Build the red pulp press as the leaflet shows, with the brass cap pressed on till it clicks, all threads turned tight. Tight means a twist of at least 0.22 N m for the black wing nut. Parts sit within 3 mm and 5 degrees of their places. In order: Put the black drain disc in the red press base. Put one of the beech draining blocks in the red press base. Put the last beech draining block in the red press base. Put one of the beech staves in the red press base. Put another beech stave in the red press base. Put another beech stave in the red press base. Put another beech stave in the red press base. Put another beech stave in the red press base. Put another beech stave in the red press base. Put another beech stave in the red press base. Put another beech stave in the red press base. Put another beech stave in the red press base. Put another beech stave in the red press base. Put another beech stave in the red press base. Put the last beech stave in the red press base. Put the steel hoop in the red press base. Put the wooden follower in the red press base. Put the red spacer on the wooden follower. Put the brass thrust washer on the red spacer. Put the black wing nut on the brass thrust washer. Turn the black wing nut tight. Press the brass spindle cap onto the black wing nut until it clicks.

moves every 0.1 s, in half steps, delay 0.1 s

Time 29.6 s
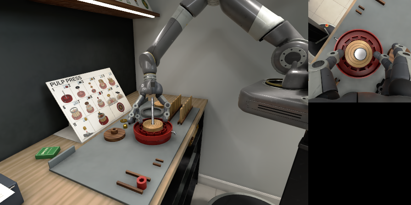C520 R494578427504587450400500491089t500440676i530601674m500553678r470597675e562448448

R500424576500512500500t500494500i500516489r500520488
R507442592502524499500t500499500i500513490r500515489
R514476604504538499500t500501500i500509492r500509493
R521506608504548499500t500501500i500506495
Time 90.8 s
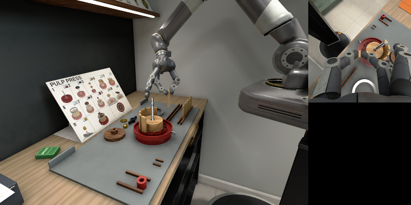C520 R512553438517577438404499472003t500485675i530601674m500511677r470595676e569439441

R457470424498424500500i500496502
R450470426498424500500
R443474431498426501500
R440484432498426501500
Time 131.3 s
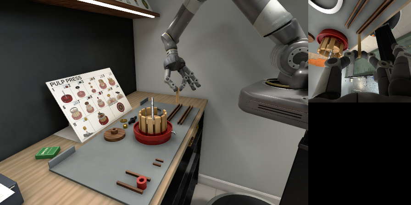C520 R524555460519585451595498532003t500485675i530597675m500511678r470598675e560441428

R423468408500440498500r500498501
R425478410500442500500
R434494416500446500500
R457520447500464500500
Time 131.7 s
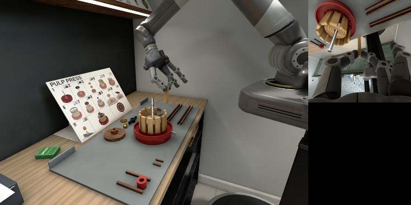C520 R509549442537585463574496567003t500485675i530595677m500511678r470597676e556443421

R483538477498486500500
R497528497498498500500
hold
hold
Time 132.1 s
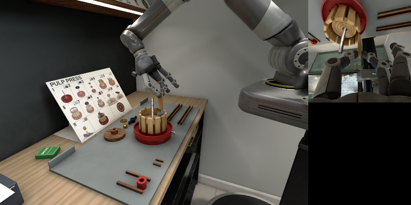C520 R503554435544584470562496579003t500485675i530595677m500511678r470596676e550448417

hold
hold
hold
R501512502
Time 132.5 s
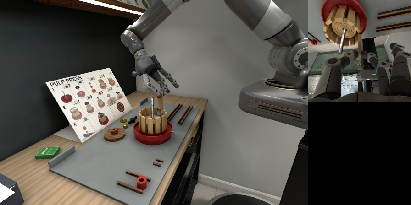C520 R503554435544585470562496578003t500485675i530595677m500511678r470596676e550448418

R501526504
R500540502
R500548500
R500552500
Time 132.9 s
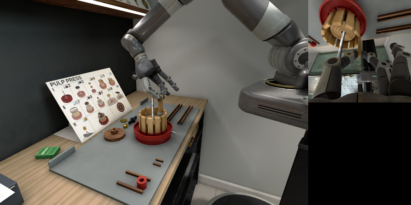C520 R503561436544584469562496578003t500485675i530595677m500511678r470596676e547452418

R500550500
R500536500
R500524500
R502520500
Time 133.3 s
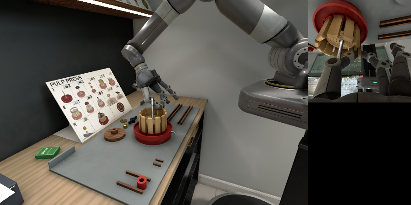C520 R503570436544584469562496578003t500485675i530595677m500511678r470596676e544456419

R502520500
R500512500
hold
hold
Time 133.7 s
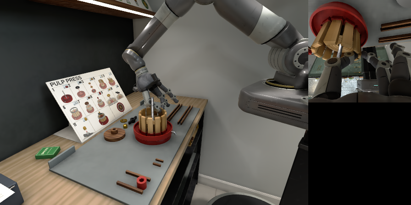C520 R503574436544585470562496578003t500485675i530595677m500511678r470596676e543457419

hold
R500500500
Rt500507498m500489496
R500496500t500499500m500499500
R500494500t500498500m500501500
R500494500t500497500m500502500
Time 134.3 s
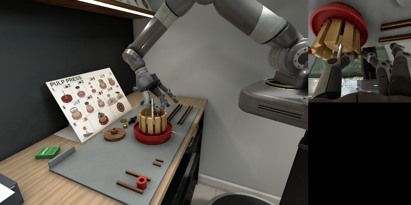C520 R503573436544585470562496578004t500485675i530595677m500512678r470596676e543457419

R500488502t500497499m500503499
R495472505t500494500i500509496m500507500r500508496
R482450516500498502500i500517491r500517490
R465428535501494502500t500497500i500518489r500521487
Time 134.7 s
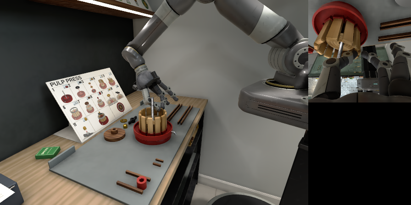C520 R503570436544585470562496578011t500481675i530596676m500516678r470597676e544455419

R461442561505482512500t500493501i500515490m500508500r500519487
R471484586513462524500t500486501i500513491m500515500r500513490
R485514589514456528500t500478501i500512491m500522500r500508493
R493522570510462525500t500473500m500526500
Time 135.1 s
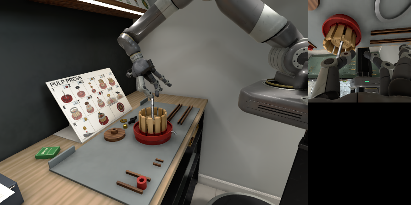C520 R495560449539590480550498587028t500474676i530617664m500525678r470620661e547453422

R499524557507468522500t500471500i500504496m500528500r500505496
R498524553507470522500t500470499m500528499
R498524551505472522500t500470499m500528499r500504496e517484508
R500524551503474521500t500469499m500527499r500501499
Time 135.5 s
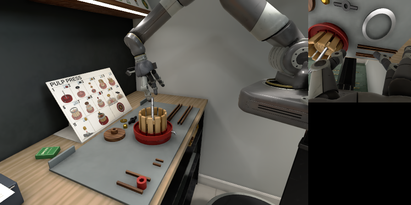C520 R494566465524597495523499597098t500439677i530624658m500561678r470624657e551449425

R500528551503474521500t500477500m500521500
R500528551501474521500m500513500
R499532545502478519500t500494500
R498540534501482515500t500497500
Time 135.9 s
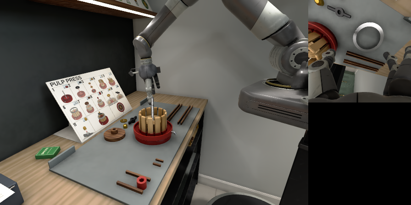C520 R493571475512599499505500600148t500414676i530624657m500585678r470625657e553448429

R500546527500486510500
R500548525500488510500
R502544519500490508500
R500534508
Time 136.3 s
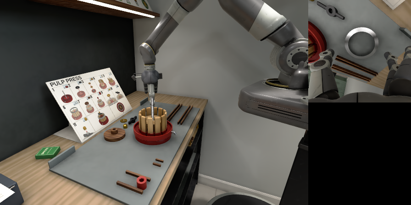C520 R493582482502600500492500600152t500411676i530624657m500587678r470625657e553451437

R500526502
R500524500500500502500
R501518502
R501508502
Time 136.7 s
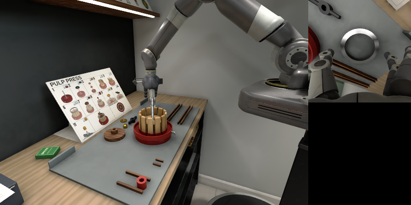C520 R493588483501600500491500600152t500411676i530624657m500587678r470625657e552454439

hold
R500500498
hold
R500504500
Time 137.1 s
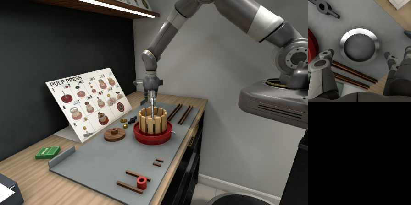C520 R493589483500600500491500600152t500411676i530624657m500587678r470625657e552454439

R500512500
R500522500
R500526500
R500526500t500505500m500495500
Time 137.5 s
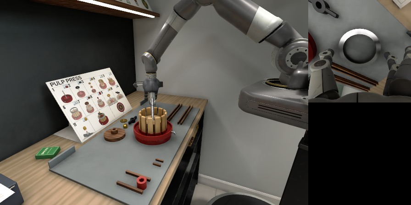C520 R493593483500600500491500600152t500411676i530624657m500587678r470625657e550456440

R500522500
R500514500
Rt500503499m500496499
Rt500503500m500496500
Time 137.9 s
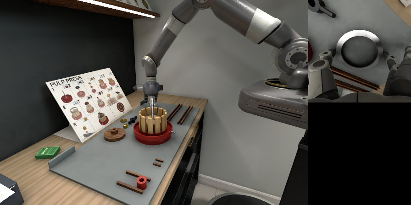C520 R493596483500600500491500600143t500416676i530624657m500582678r470625657e549458441

Rm500495500
Rt500503500m500495500
Rt500503500m500495500
R500500500t500502499m500501500
Rt500506501i500498502m500488502r500497502
Rt500514503i500493506m500475503r500494505
Rt500520504m500464502r500493506
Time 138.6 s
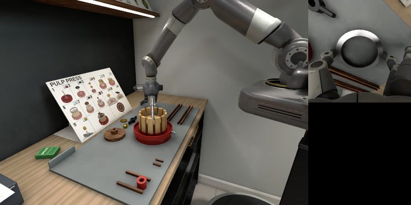C520 R493596483500600500491500600132t500420676i530623659m500575678r470622659e549458441

Rt500521504i500492506r500492506
R500488500t500523503i500492506m500465501r500492506
R500468500i500492506r500492506
R500440498i500492505r500492505
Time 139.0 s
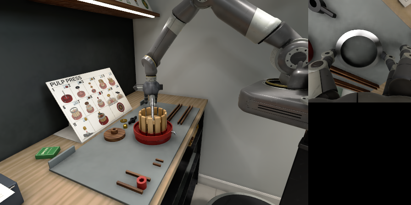C520 R493593483500600500491500600130t500420676i530613666m500574678r470613666e550456440

R501412494i500492505r500492505
R500396484i500492505r500492505
R501394471i500492505r500492505
R502400457i500492505r500492505
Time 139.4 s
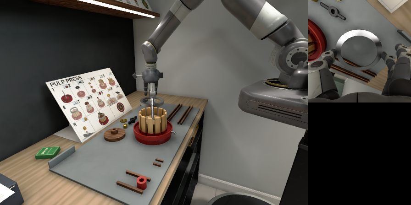C520 R493572479500600500491500600130t500420676i530604672m500574678r470604672e558445434

R503406443
R503416429
R502428414
R502438406
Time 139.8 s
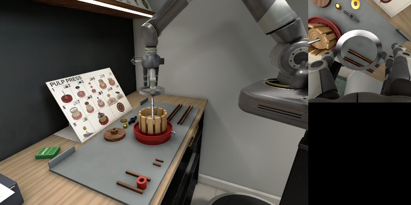C520 R493554464500600500491500600130t500420676i530598675m500574678r470598676e568434423

R503448402
R504458396
R505468394
R504490396
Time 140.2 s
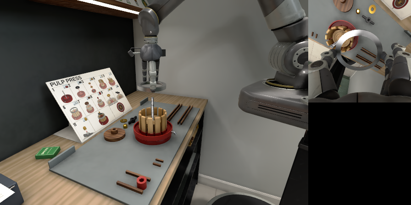C520 R494545445500600500491500600130t500420676i530598675m500574678r470598676e575429416

R503520400
R502552422
R501580451
R501582478
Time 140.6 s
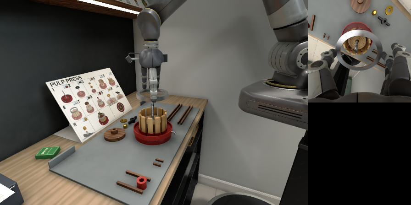C520 R495555425501600500491500600130t500420676i530598675m500574678r470598676e574429409

R501564494500500502500
R502538500
R502514500
hold
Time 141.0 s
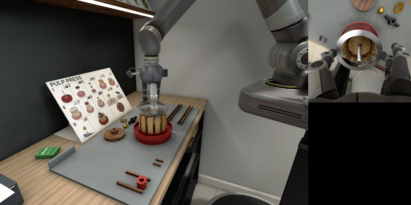C520 R495565424500600500491500600130t500420676i530598675m500574678r470598676e569432409

hold
R500498500
hold
R500500500
R500504502
R500510502
R500512502
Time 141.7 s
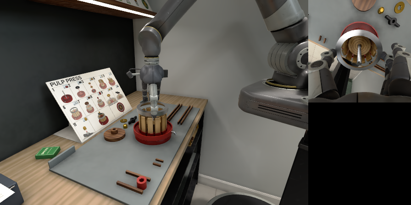C520 R495565424500600500491500600130t500420676i530598675m500574678r470598676e569432409

R500512500
R500512498
R502512499
R502510500
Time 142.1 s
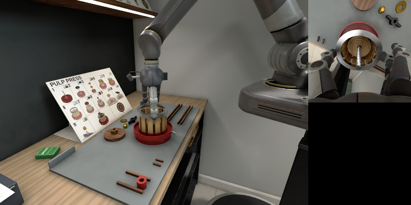C520 R495568424500600500491500600130t500420676i530598675m500574678r470598676e567433409

R500510500
R500508500
R500506500
hold
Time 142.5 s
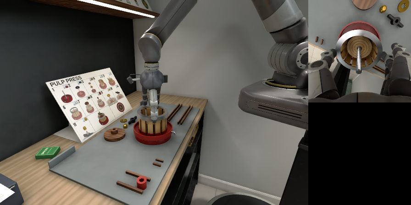C520 R495570424500600500491500600130t500420676i530598675m500574678r470598676e566434409

hold
hold
Rt500512502m500483502
R500494500t500501500m500500501
Rt500498500m500501500
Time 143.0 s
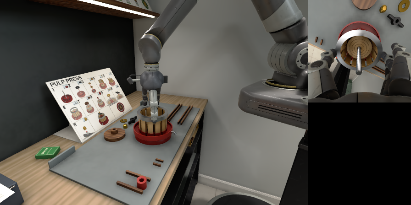C520 R495571424500600500491500600131t500420676i530598675m500575678r470598676e566434409

R500492500t500497500m500502500
R500476500t500496500m500502500
R492460500t500496502i500508496m500509500r500508496
R455462498500496500500t500494500i500515491m500509500r500515491
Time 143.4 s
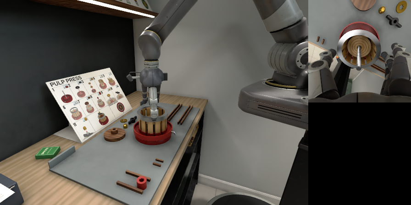C520 R494565424499600500491500600141t500416676i530600675m500580678r470599675e568432409

R417474496500492500500t500502500i500525482m500495500r500525482
R392498495500490498500t500510500m500489500
R390518494500490498500t500510500
R413522495500492500500t500508499m500490499
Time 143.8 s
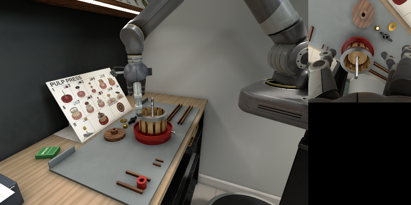C520 R476563423501600500485500599132t500420677i530622659m500575679r470621660e560438409

R439518498500496502500t500505499m500489499
R451514499499496504500t500505499m500489499
R453516499500496502500t500507500m500488500
R457522498t500509500m500487501
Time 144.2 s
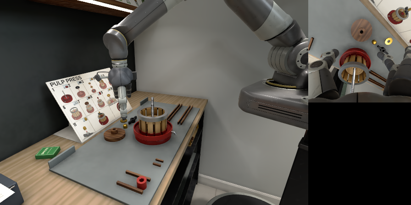C520 R462567422500600500481500598114t500426676i530624657m500563678r470624657e548449410

R464530497500498502500t500509500m500487501
R469534499500496502500t500509500m500488500
R473536500t500509500m500488500
R477536501500498502500t500509500m500488500
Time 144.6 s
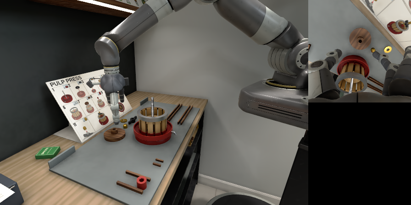C520 R454574422501600500478500598090t500436676i530624657m500549678r470624657e541458410

R482532500t500510500m500488500
R490528500t500510500m500489500
R496524501t500510500m500494500
R500522500t500511500m500496500
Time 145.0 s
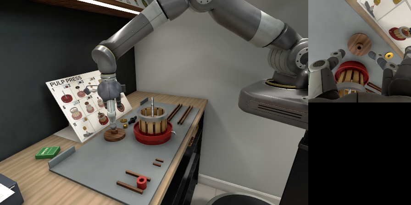C520 R451582422500600500478500598064t500447676i530624657m500534678r470624657e537466411

R500520500t500512500
R500512500t500512500
Rt500512500
Rt500504499i500499501m500493498r500499501
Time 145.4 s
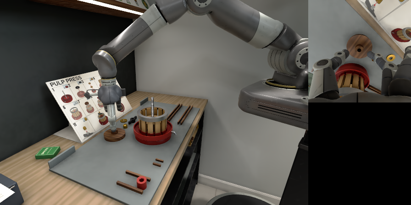C520 R450584422500600500478500598051t500458676i530624657m500533678r470624657e536467411

Rt500503500i500501500m500499500r500501500
R500502500t500504499i500500501m500495499r500500501
R500510500t500503500i500500499m500503501r500500499
R501518502i500499500
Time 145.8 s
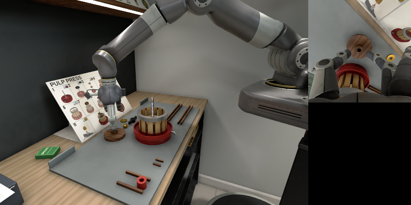C520 R450585422500600500478500598042t500464676i530624658m500529678r470624658e536467411

R501522502i500501499r500501499
R500526500t500504500m500496500
R500524498t500505500
R500518500m500495500
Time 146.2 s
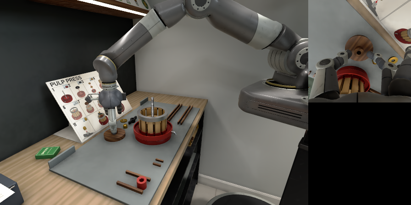C520 R451590422500600500478500598041t500466676i530625656m500530678r470625656e535469411

R500508500t500504500m500495500
R500502500t500504500m500495500
Rt500504500m500495500
Rt500504500m500495500
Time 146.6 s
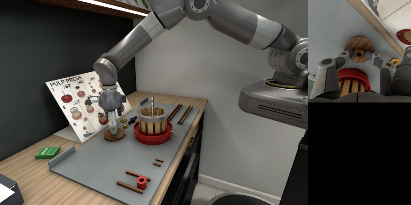C520 R450592422500600500478500598030t500471676i530625657m500524678r470625657e534471411

Rt500502499i500499501m500495498r500499501
Rt500507498i500494505m500488496r500494505
Rt500512496i500493506m500481492r500493506
Rt500513496i500493506m500480492r500492506
Rt500514496i500492506r500492506
Ri500492506m500480493r500492506
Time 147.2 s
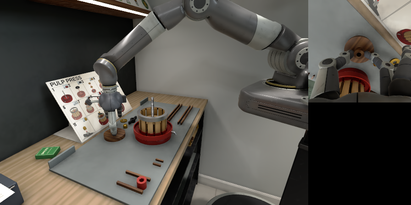C520 R450592422500600500478500598026t500472675i530619662m500522677r470618662e534471411

Ri500492506r500492505
Ri500492505r500492505
Ri500492505r500492505
R500498502i500492505r500492505
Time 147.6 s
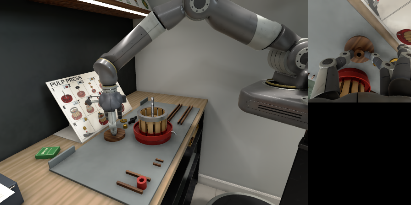C520 R450592422500600500478500598026t500473675i530610668m500522678r470609669e534471411

Ri500492505r500492505
Ri500493504r500491504
hold
Rr500495502
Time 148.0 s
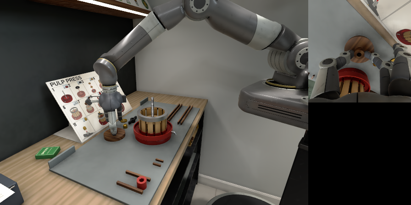C520 R450592422500600500478500598026t500473675i530600675m500522678r470598675e534471411

R502486500
R502464500
R500436500
R502410499
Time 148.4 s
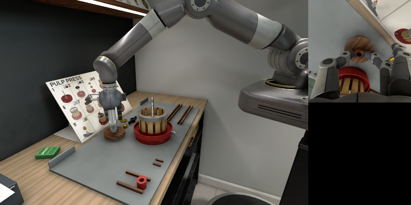C520 R450586422500600500478500598026t500473675i530598675m500522678r470595676e536467411

R509392496500496500500
R525390492500490498500
R545400484500482498500
R566414475500472498500
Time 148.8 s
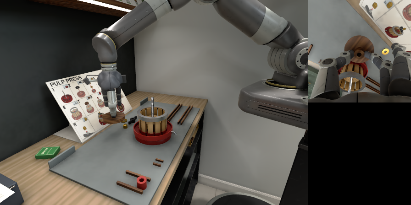C520 R453567421499600500475500597026t500473675i530598675m500522678r470595676e543457410

R583426473500466498500
R591434479500462498500
R594438496500460498500
R595440517500458498500
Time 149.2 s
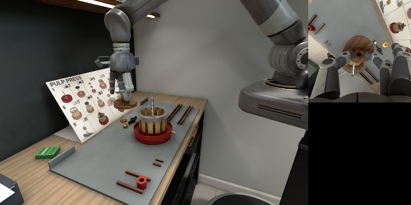C520 R470550416499600500452499588026t500473675i530598675m500522678r470595676e560439409

R594448529499460498500
R590460538499462498500
R568488533501470496500
R537522519501484496500
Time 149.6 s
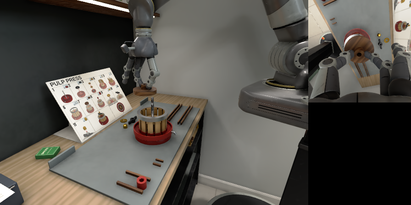C520 R490538421498600500428499569026t500473675i530598675m500522678r470595676e579426412

R511534507
hold
R502502500
hold
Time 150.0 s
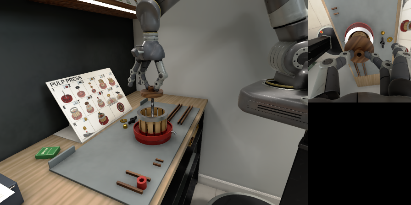C520 R494542424500600500423500564026t500473675i530598675m500522678r470595676e581426413

hold
hold
R500510500
R500522500
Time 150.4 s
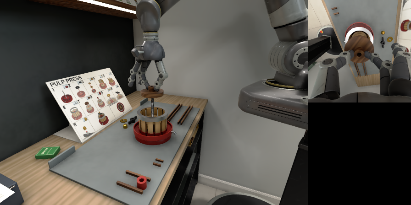C520 R495542424500600500423500564026t500473675i530598675m500522678r470595676e581426413

R500530500
R500532500
R502544500
R500558500
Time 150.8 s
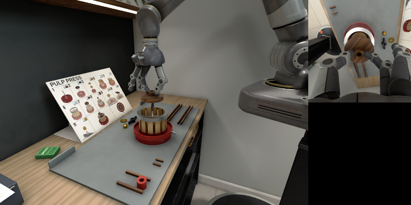C520 R495549424500600500423500564026t500473675i530598675m500522678r470595676e578427413

R498564500
R500564500
R502560500
R502554500
